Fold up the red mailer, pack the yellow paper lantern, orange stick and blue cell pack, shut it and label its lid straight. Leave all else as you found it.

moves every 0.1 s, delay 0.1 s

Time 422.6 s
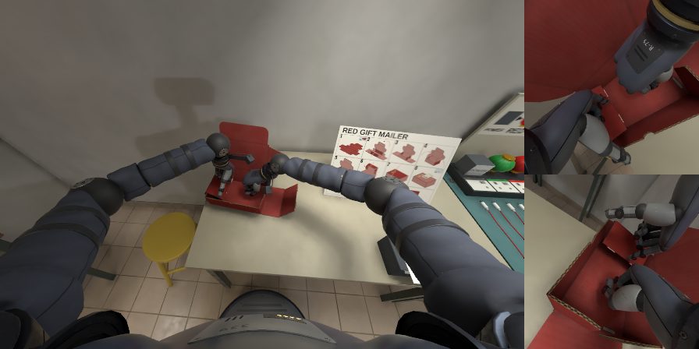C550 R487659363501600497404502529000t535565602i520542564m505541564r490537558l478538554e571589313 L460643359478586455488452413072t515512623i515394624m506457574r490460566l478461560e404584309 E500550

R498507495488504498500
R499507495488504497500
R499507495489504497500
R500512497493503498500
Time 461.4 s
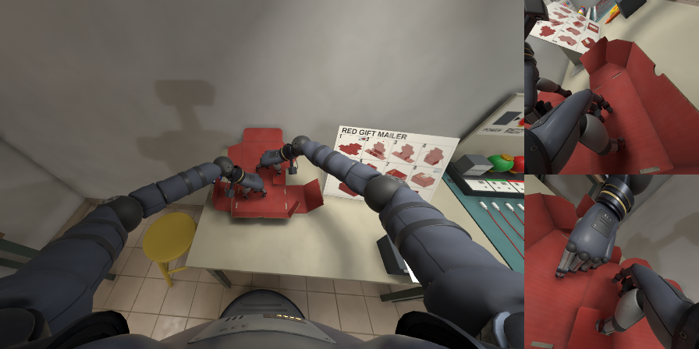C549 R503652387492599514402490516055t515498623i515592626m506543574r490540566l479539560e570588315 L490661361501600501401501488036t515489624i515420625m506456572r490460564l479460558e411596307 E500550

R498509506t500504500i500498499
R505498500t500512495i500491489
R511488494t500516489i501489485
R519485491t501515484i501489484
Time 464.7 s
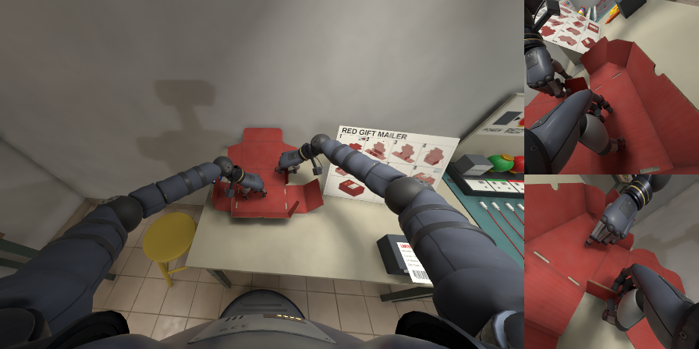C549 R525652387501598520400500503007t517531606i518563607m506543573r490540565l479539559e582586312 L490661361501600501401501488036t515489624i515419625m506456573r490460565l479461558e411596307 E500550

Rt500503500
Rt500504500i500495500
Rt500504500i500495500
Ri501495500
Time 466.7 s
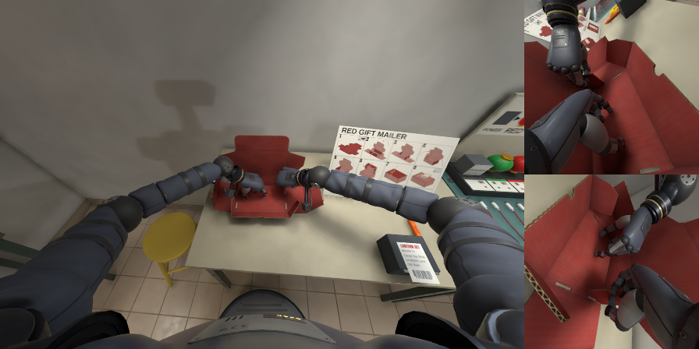C549 R522653370510589544404497528000t517538606i519552608m506543564r491541558l479541552e601587300 L489661361501600501401501488036t515489624i515420625m506456573r490460565l479461558e411596307 E500550

hold
hold
R500506501m500501500r500501499l500501499
R500510501499500498500
R499514500499500495500
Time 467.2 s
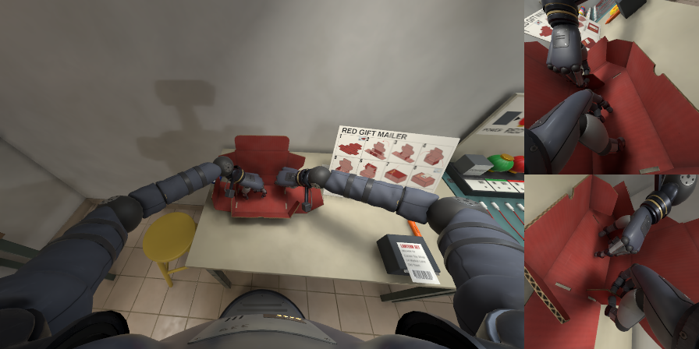C549 R522653370510589544404497528000t517538606i519552608m506545563r490542557l478542551e602588299 L490661361501600501401501488036t515489624i515419625m506456573r490460565l479461558e411596307 E500550

R500518501499501494500
R500521501498501494500
R500522500498500494500i504482487r500501500
R501523500498500494500
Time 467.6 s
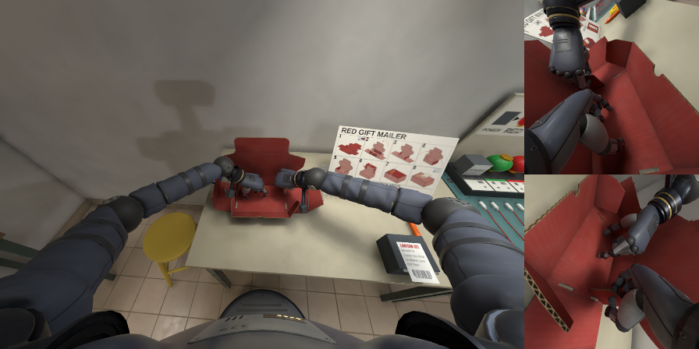C549 R522655370516588544404503528000t516537605i520552606m506545562r490542556l478542551e599589301 L490661361500600501401501488039t514489624i515414625m506456573r490460565l479461558e411596307 E500550

R501523500
R502522500
hold
hold
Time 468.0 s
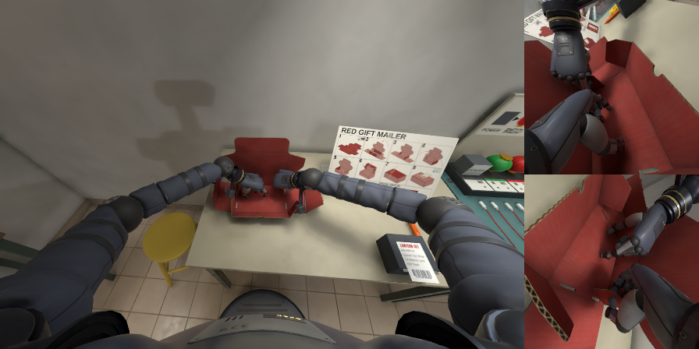C549 R521656371519587545404507528000t515536605i520551606m506546560r490543556l478542551e598590302 L490661361500600501401501488040t514489624i514413625m506456573r490460565l479461558e411596308 E500550

R503522500 L497512502499500500500t501509501l500500501
L499499504500500500500t501510501i500493500m500500501r500500501
L496484503t501511500i500493500
R504522499 L492467502t500506500i500496500
R505522499 L491461500t500503500
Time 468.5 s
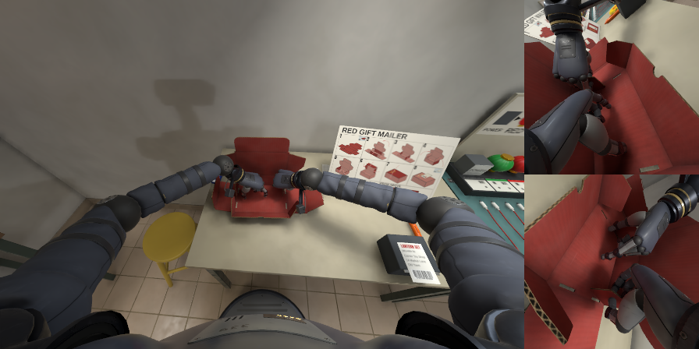C549 R521656370520587545404507528000t516536605i520550606m506546560r490543556l478542551e598590301 L489658360500600502401500488052t515498625i515407625m506456574r490460565l479461559e409595306 E500550

L492463500t500502500e483480502
L491467501499499500500i500499500
R504523499 L487473501499496500500t500502500i500498500
L481483499498492499500
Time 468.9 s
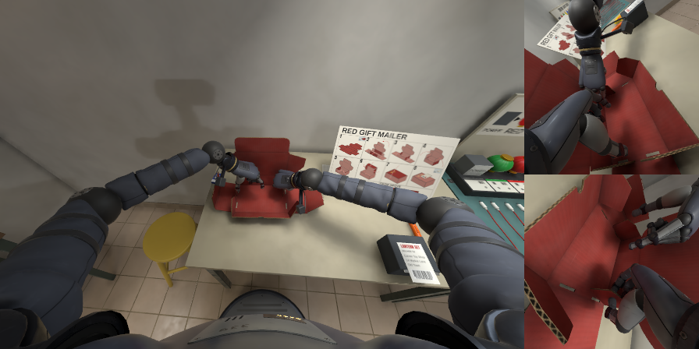C549 R521656370520587545404507528000t516536605i520550606m506546560r490543556l478542551e598590301 L485641359500600502401501487056t515502625i515405625m506456574r490460565l479461559e402587307 E500550

L475493499497489499500t500503500i500497500
L472498499497487499500
L471499499497486499500t500503500i500497500
L472500499497486499500
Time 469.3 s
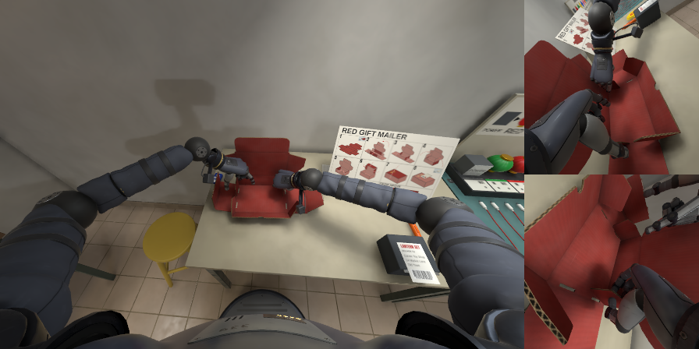C549 R521656370520587545404507528000t516536605i520550606m506546560r490543556l478542551e598590301 L475635357502600500404501472061t515505625i515401625m506456574r490460565l479461559e392584301 E500550

L472500499497486499500t501503500i501498500
L472500500497486499500
L471500500497487499500t500503499i500498499
L472500499497487499500
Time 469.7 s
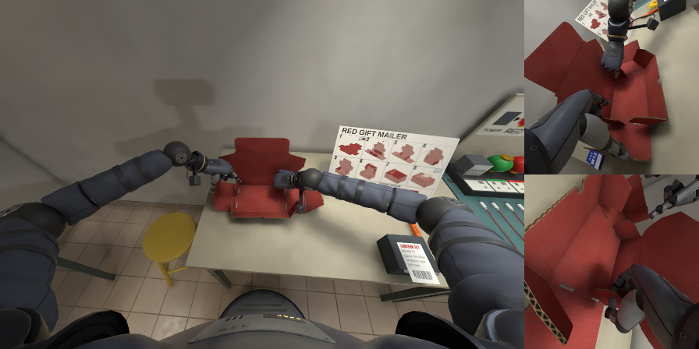C549 R521656370520587545404507528000t516536605i520550606m506546560r490543556l478542551e598590301 L462634355504600497412502452065t515508624i515399625m506456574r490460565l479461559e382582293 E500550

L472499499498486499500t500503499i500496499
L474500499498487500500e484489483
L478500499497489499500i500494498
L482501500497489499500t500501500
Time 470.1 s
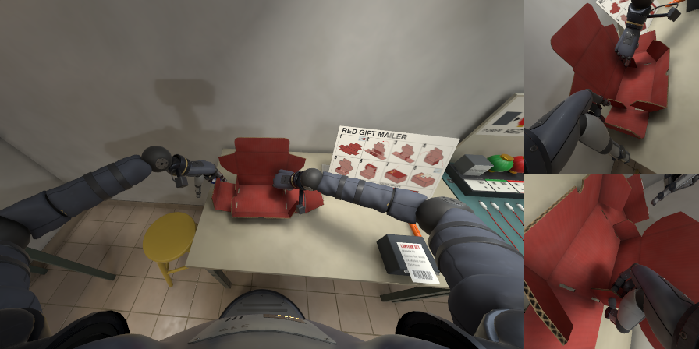C549 R521656370520587545404507528000t516536605i520550606m506546560r490543556l478542551e598590301 L449632353506600495424501435069t515511623i515398625m506456574r490460565l479461559e374578284 E500550

L485502499496488499500t500501500
L487502497496488498500
L489503495496487497500
L491504494495485497500
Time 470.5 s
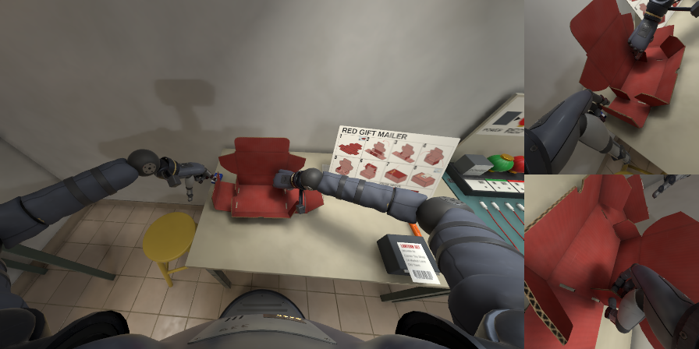C549 R521656370520587545404507528000t516536605i520550606m506546560r490543556l478542551e598590301 L442632351510599492437500422070t515512623i515397624m506456574r490460565l479461559e369575278 E500550

L493504493494485497500
L495505492493484496500
L496506492493484496500
L498508493494485496500
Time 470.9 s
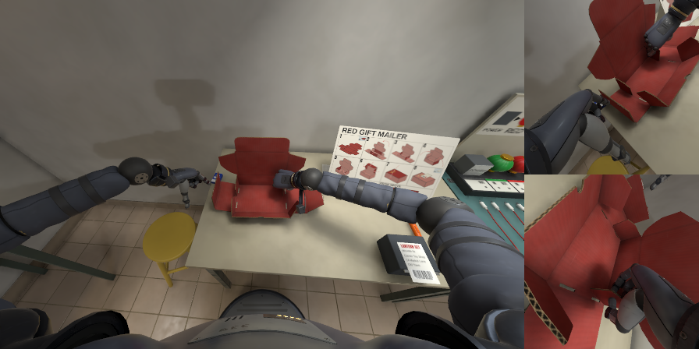C549 R521656370520587545404507528000t516536605i520550606m506546560r490543556l478542551e598590301 L439632346518598487457496410071t515512623i515397624m506456574r490460565l479461559e366573272 E500550

L499509495495486496500
L500511497495487496500
L502512499495489496500
L503515500496490495500
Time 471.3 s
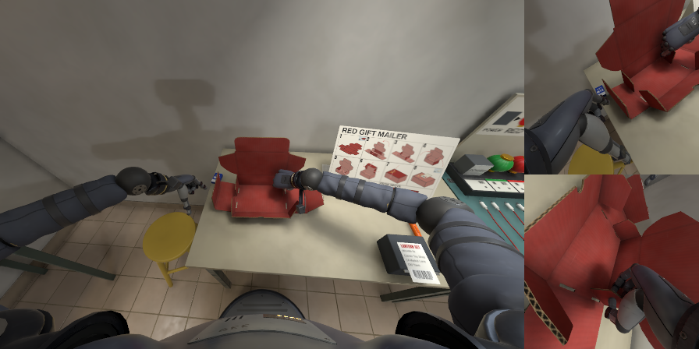C549 R521656370520587545404507528000t516536605i520550606m506546560r490543556l478542551e598590301 L439635342527595485477491403071t515512623i515397624m506456574r490460565l479461559e365573269 E500550

L504517501497490495500
L506521502496489495500
L507524503496489494500
L508525503497488494500
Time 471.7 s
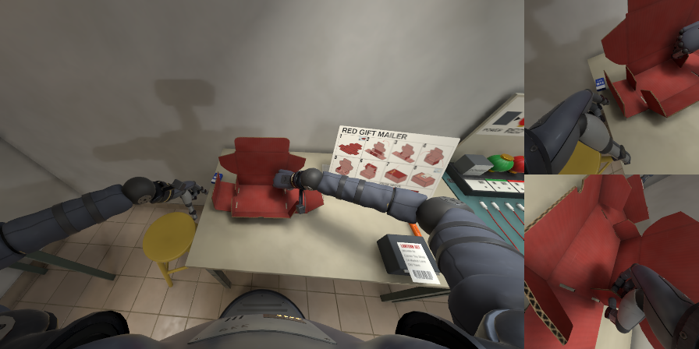C549 R521656370520587545404507528000t516536605i520550606m506546560r490543556l478542551e598590301 L441642341537592485493487401071t515512623i515397624m506456574r490460565l479461559e366577268 E500550

L507523503497489494500
L505515503498493496500
L501506503
hold
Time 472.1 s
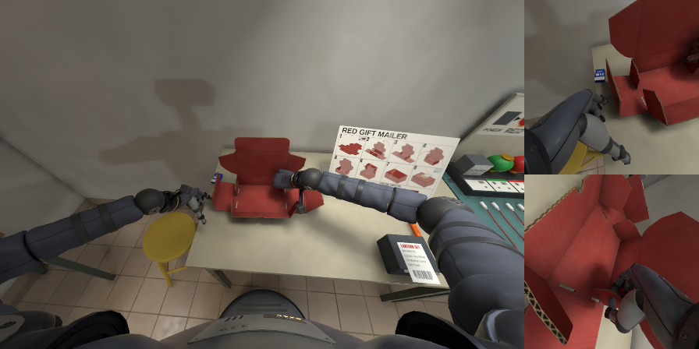C549 R521656370520587545404507528000t516536605i520550606m506546560r490543556l478542551e598590301 L444650340547588488506483402071t515512623i515397624m506456574r490460565l479461559e368582268 E500550

hold
L505516504e505506505
L510527504500500501500
L515515502504496505500
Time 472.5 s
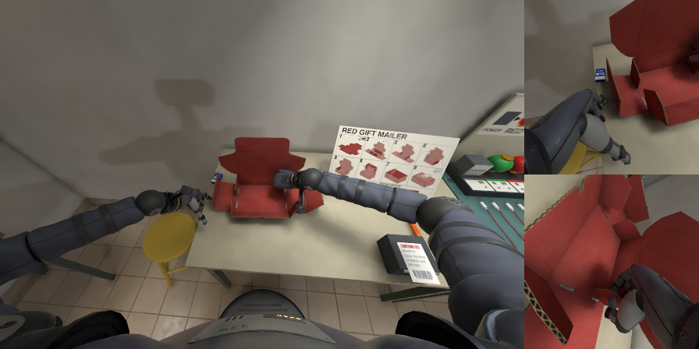C549 R521656370520587545404507528000t516536605i520550606m506546560r490543556l478542551e598590301 L444653341547588488506483402071t515512623i515397624m506456574r490460565l479461559e369584268 E500550

L517497500508492509500
L516491500510491510500
R505523499 L514493501510491509500
L514496501510492509500i501497499
